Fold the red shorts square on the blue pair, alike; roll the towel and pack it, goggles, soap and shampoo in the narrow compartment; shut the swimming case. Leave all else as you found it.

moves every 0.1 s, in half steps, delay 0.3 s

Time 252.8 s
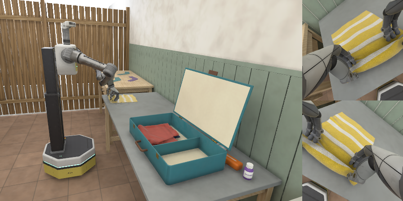C518 R405664760472596497589527537038t514524634i525578636m506578635r488577631e415572673 L390664801477596484408473471037t514477634i525423635m506425634r488423632e330591876

Rt501511498i500498499m500499500r500497500 Li501497501
Rt501515497i500495499m500498500 Li501498502m500495503
Rt501510498i500496500m500498500
Rt500503500i500498500r500498500 Li501499502m501495503
Rt499499501r500497500 Lm501495503
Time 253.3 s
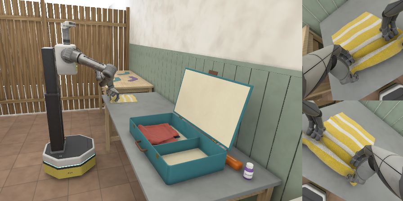C518 R405665761472596497589527537031t515530633i525577635m506577634r488576631e414573673 L390665801478596485408474471039t514476634i524419633m506421633r488422631e330592875

R499500498499500498500t499504499i500497499m500497500 L497508499501502497500t500499500m501497502r500503500
R503502501501500497500t501520493i499488497m500493498r500498500 L497510499506506487500t501496500i501502500m500502501r500505500e494508499
R504502502t504534484i498480494m500489497 L499510498511508476500i501504500m500503501r500505500
R503500501500500500500t503532483i498481493m500489496r500498500 L496512498512508471500t501496500m500503501r500505500
R502500499499500506500t503528485i498482494m500491498r500497500 L493510497511508472500t500497500i500503500m500503501r500505500
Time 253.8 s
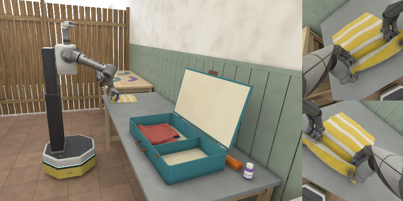C518 R405666761473596497589526537019t517537632i524572634m506574634r489572631e414573674 L391665802481597486407478471036t514475634i524422635m507424634r489424631e330593876

R503500501498502508500t503528485i498481493m499491498r500497500 L493508497508506479500t500497500i500503500m500503501r500505500
R504500502497504511500t503528485i498480493m499491498r500497500 L499508498t501497500i500503501m500503501r500505500
R506500501496504512500t503530483i498478492m500490497r500496500 L502506499498498504500t501496500m500503501r500505500
R506500501494504513500t503530483m500490497 L504504502493496516500i500503500m500503500r500506500
R506502501496504512500t504531482i499478491m500490496r500497500 L507504503490494525500t501495500i500505500m500504501r500506500e530474503
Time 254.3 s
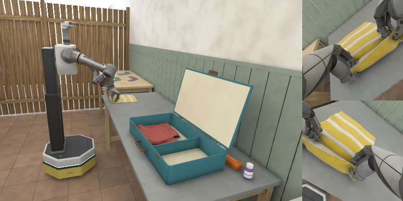C518 R406666761468595497588531535005t518547630i524568634m506567633r489568631e415572674 L392666802504600496403503476024t515471634i525429635m506432635r489433632e324598875

R506500501497502511500t504532482i499477491m499490496e507484515 L507504503489494531500t501494500r500506500
R504500502497502507500t504532482r500498500 L505504504489492531500t501494500i500504500m500504501r500506499
Rt504533481m500489496 L504504502489492528500t501493500i500505500m500504500r500507499
Rt504533481r500498500 L501504502493496519500t501494499i500504500m500504500r500506499
R499498498t504533481 L498502501494498513500t501493499i500504500m500504500r500505500
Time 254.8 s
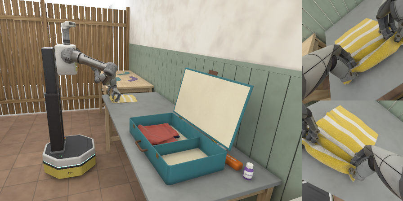C518 R408666761459591494586541532004t518546631i526566634m506566634r489565631e417568677 L393666802486598488405483473016t515468635i525434635m506436635r489440632e331592875

R499496498496502509500t504534481i496477491m499489496 L497500502491494520500t501495499i500505500m500504500r500504500
R500494500494504520500t504534481 L497498502489492528500t500498499i500505500m500504500
R501492502493504523500t504534480m499488495r500499500 L498496501490492530500i500506500m500505500
R503492501493504523500t504535480i495476490r500498500 L500492500489494528500i500506499m500505500
R502494499493504523500t504535480m500488495 L500492500489494528500i500507499m500506500
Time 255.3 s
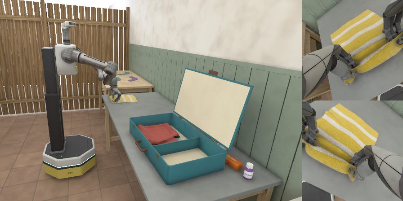C518 R408665761454588493584546529003t518546631i526566635m506565634r489563632e417565679 L393665803469593479412463470008t516465635i525440636m507441635r488447632e335588875

R502494499493504523500t504535480i498475489 L502492499489494528500t502484496i498507497m500504498
R503494501492504521500t504534480 L501496502489496528500t504467488i496516493m499508495
R503496501490504522500t504534480 L504496502488496526500t507452477i494523488m498512492e528484487
R502498499492504524500t504534480i501473489 L504498502488494526500t507452474i493524487m498514491
R503498501493504523500t504534480m500489496e500502523 L504498502488494526500t507453475i491523488m501514492
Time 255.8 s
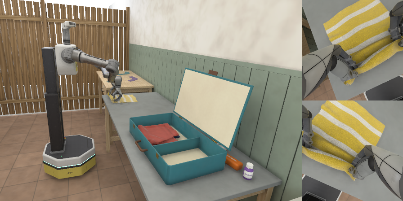C518 R408663761435575490572565523002t518547631i519567635m506563634r489561632e419562684 L392664802447578468427438470005t516467635i525446635m507445636r488448632e341583873

R502498499495504522500t504534479m500488495r500499500 L501498502488496526500t507454475i493525487
R500498500496502519500t504535479r500498500 L501498502490496522500t507454474i493526486m498515492
R500498500497502511500t505535479m500487494 Lt507453474i492526486
Rt505535479 L500498500499500503500t507453474
Rt505536479 Lt507453474i492526486
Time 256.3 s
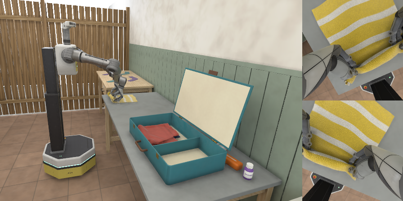C518 R408663761420559489557581515000t518548631i530563635m506564635r489560632e419563689 L393663803431558457447419475001t516463635i525446636m506445635r488449631e346582869

R496500498500498500500t505535479 Lt507453474m498515492
R497500499t505535479 Lt507452474m498516492
Rt505536478m499486494r500499500 Lt507452474
Rt505536478 Lt507452474i491526486
Rt505536478 Lt507451474
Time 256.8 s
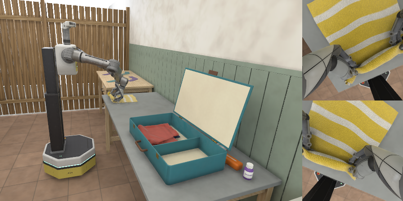C518 R408663761418556488554583514000t518548632i530563635m507564635r489559632e419563690 L393663803430556456450417476001t516463635i526447635m508445635r488449631e347582869

R499498498501500497500t504534480i491478490 L499498498501500497500t507453476i492525487r500499500
R504498500503498489500t502521490i492484494m499492497r500503500 L504498500504502488500t504467486i495514493m498507495r500494500
R509498504506496480500t499499499i495497498m499499499r500508500 L508498502509504480500t501490496i499496499m499494498r500488500
R509498504507496474500t497486502i497503500m500504500r500510500 L508498502511506476500t499503499i500485501m499487500r500483501
R507498503510496470500t497484503i498503500 L507498503514506473500t499506500i500483501m500488500r500488500
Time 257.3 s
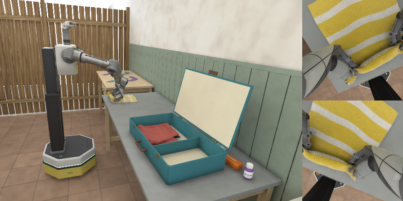C518 R409663762420559488557581515000t518548632i528565635m507564635r489559632e419563689 L394663803432559457446419475001t516463635i526446636m507445636r488447631e346582870

R507498503509494469500t497486502m500504501 L506498501512504471500t499508500i498489499m500491500
R504496502510494470500t499494501m500501501e501492490 L504498500511504469500t499504500i499497499m500497500
R504496502510496470500t500500499 L504498500512506471500t500501500i499502499m500501500
R503498501509496473500t500502500 L503498501510506475500t500499500i501500500m500501500
R500498500t500502500 L500498500505502485500t501494499i500502499r500504500
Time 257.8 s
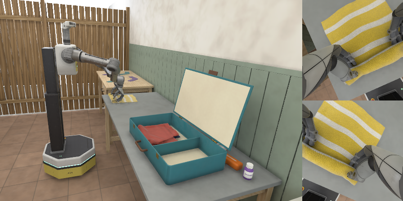C518 R412663763440579490576561524022t515530634i525568636m507569636r489569632e419559685 L397663804448579468426439470022t516468634i524429635m507430635r488431631e343582873

R497500499502500496500 Lt501489498i500504499m500502499
Lt501487497i499506499m500503499
Lt500492498r500502500
L499498498t499498500i500502500r500502500
R504496500502498492500t499497500i500503500m500504500r500504500 L504498500505502492500t499502500i500499500m500499500r501500500
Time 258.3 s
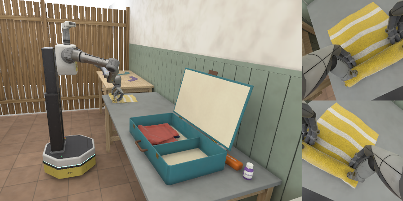C518 R413663763450586493582550528019t516533634i525568636m507568636r489569632e419561683 L398664804457586473419450469009t517458632i524434634m507433635r488435631e340583874

R512496504506494480500t499493500i500507500m500507500r500507500 L512498504509506480500t498509502i500494501m500495501r500494500
R512498504511492472500t499493500i500507500m500507500r500507500 L512498504511508472500t497516502i500490501m500491501r500489500e489508505
R507502503511492469500 L508500502511508469500t497515502i501490501m500492501r500489500
R504502502510492468500 L506500501511508469500m500495500
R501502502509492469500 L503500501512508471500
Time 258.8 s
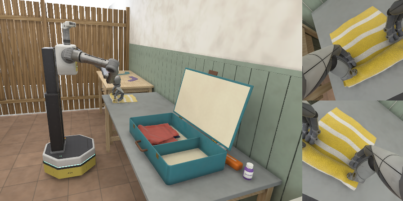C518 R416663764462592495586538533031t515527634i525574636m507575636r489575632e418563680 L401664805467592479413462470019t516465634i524430635m507429635r489430631e339584875

R499500503510492470500e490530488 L500502500512508471500
R498500501509492473500 L499500498511508472500
R497500499507494481500 L497500499507504481500
R497500499504498491500 L497500499505502492500
Lt500501499
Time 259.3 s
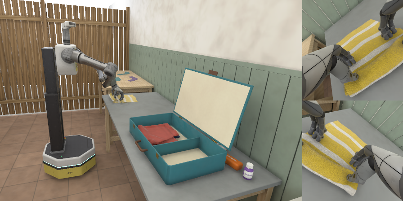C518 R418664765489599501590509542035t514525634i525576636m507576636r489577632e415571676 L403664806493599492404491474034t514474635i525424636m507424635r489423631e333590875

L500500500500500500500
Rt500502500i500499500m500499500r500499500 Lt500500499i500501500r500501500
R500492500t500499500i500503500m500503500r500503500 L498492501499500498500t500503500i500497500m500497500r500497500
R502482499502500496500t499494500i500506500m500506500r500506500 L498480501501500497500t499506500i500495500m500495500r500495500
R496478498503498493500t499491499i500508500m500508500r500508500 L493478497501500494500t499506500
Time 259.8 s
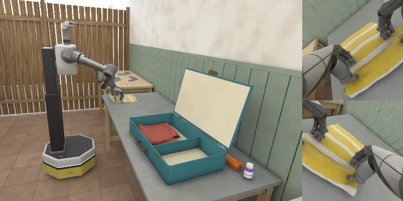C518 R418664765493600502590505543035t514525634i525576636m507576636r489577632e415573675 L404664806496600494403495475035t514475634i525424636m507424635r489423631e332592875

R488482496501498494500 L484482493503502493500t500503500e498496504
R475488490501500494500t500497500e500500496 L469488489503502493500t500500501e493500504
R461492487501500494500e497506492 L457492484t500499500
R458496486e495512492 L453496482501500497500t500499500
R466498488501500497500t500501500e494512494 L460498485
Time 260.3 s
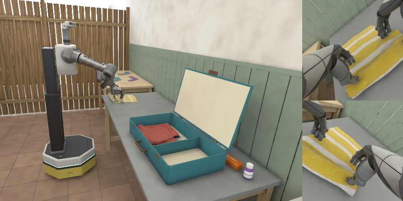C518 R416660764498600504590500543051t513516634i525584636m507584636r489585632e415572673 L401660805501600495403500476046t513481634i525419636m507419635r489418631e330591876

R475504490502498496500 L473504491501502494500
R484514493505498490500 L485514495504502488500
R491518496508500486500 L491520496504500483500
R492520498508498486500 L493520497504500483500
R495520496506498487500 L493520497504502483500
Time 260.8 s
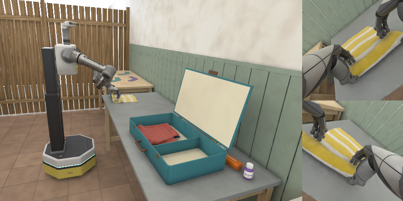C518 R408661762505600507590493544051t513517634i525584636m507584636r489585632e412577671 L392661802508600497403507476045t514480634i525419636m507419635r489418631e325595876

R496520498507500489500 L494520499503502486500
R497516499505500492500 L497514499503502489500
L497506499
hold
hold
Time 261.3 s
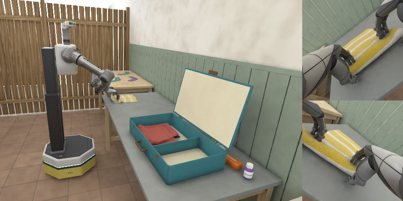C518 R408666762514598512588482544051t513517634i525584636m507584636r489585632e409585669 L392666802520598500404520478045t514480634i525419636m507419635r489418631e320602874

Ri500499500m500499500r500499500 L500500500i500501500
R500500500t501504500i500496500m500495500r500496500e505494504 L503500501t500497500i500505500m500504500r500504500
R503500501t501505500i500494500m500494500r500494500 L504502502t501496500i500506500m500505500r500505500
R506500501i500494500m500494500r500494500 L504502502i500506500m500505500r500505500
R506500501502500499500t501504500i500494500m500494500r500494500 L504502502t501496500i500506500m500505500r500505500
R503500501502500496500t501504500i500494499m500494499r500494500 L506502501501500497500i500506500m500505500r500505500
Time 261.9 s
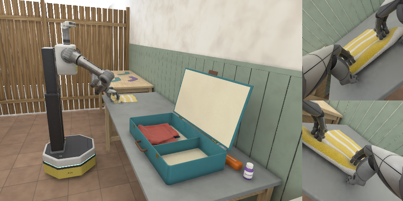C518 R409666762514598512588482544043t514521634i525580636m507580636r489580632e409585670 L392666802521598500404520478038t514477634i525424636m507423635r489422631e320602874

R503500501i500494499m500494499r500494500 L506502501t501496500i500506500m500505500r500505500
R504500502t501504500i500495500m500494500r500494500 L506500501499498503500i499507499m500505500r500505500
R506498501499500503500t501504500r500494500 L507500503498498508500t501496500i499507499m500505500r500505500
R506498501498500504500t501504500i500496500m500495500r500494500 L507498503497500511500t501496501i500506500m500505500r500505500
R506498501495500508500t501505500i500494500m500494500r500494499 L507496503497500514500t501496500i500505500m500505500r500505500e525478506
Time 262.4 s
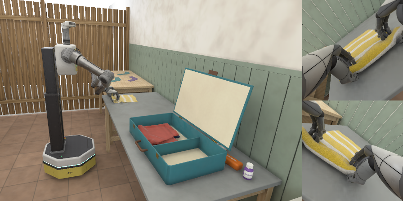C518 R410666762516598513588480544032t514525634i525573635m507572635r489572632e409585670 L394666803520598500405520478027t515474634i525431636m507430635r489429631e320602874

R507496503495500510500t501505500m500494500r500494499 L508496505496498519500t501495500i500506500m500505500r500505500
R507496503494502513500t501505500i500494500m500494500r500494500 L509496504494498525500t501493500i500507500m500506500r500505500
R507496503492502517500t501506500i500493500m499493499r500495500e515470517 L508496502494496525500i500507500m500506500r500505500
R508498505489502521500t501507500i500493500m499493499r500495500 L504498502494496520500t501492499i499508499m500506499r500506500
R507498503491502520500t501505500i500492500m500492499r500494500 L501498502t501497499i499509498m500507499r500506500
